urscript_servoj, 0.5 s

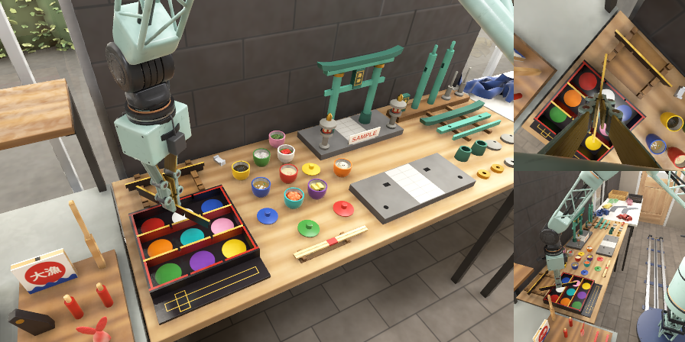R joints 73 52 92 0 36 -17, 283 -819 883, 0 -1 -100, -82 -57 0, 4. Torso joints 188. Base. Camera 349 -229 1468, -33 -68 -66, -90 43 1
servoj([1.2708, 0.9158, 1.5985, -0.0017, 0.6201, -0.3037])
rq_move(250)
set_torso([0.188])
set_base([0.000, 0.000, 0.0000])

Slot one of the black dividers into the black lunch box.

servoj([1.2488, 0.8870, 1.6781, 0.0001, 0.5752, 0.0991])
rq_move(255)
set_base([0.000, 0.000, 0.0001])
